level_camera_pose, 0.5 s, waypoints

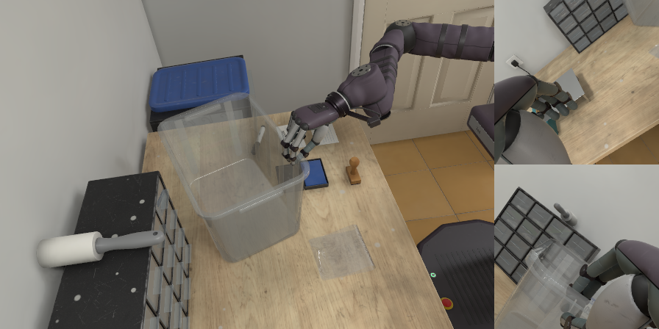R 29 677 684, -51 81 -27, -73 -58 -37, 0, tips 15 33 139, 22 46 140, 6 45 141, -9 37 58, -23 36 52. L 447 569 226, 0 100 0, 100 0 8, 114, tips 15 24 137, 21 -109 141, 4 -109 141, -13 -110 136, -28 -111 118. Camera 897, -9 70 71, 99 13 0
R507669421449581473427442463000t500500500i500500500m500500500r500500500l500500500 L612642307500600500600500508114t500500500i500500500m500500500r500500500l500500500

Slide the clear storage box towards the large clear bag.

R509669419454586478422449464000t502534485i496481489m499480485
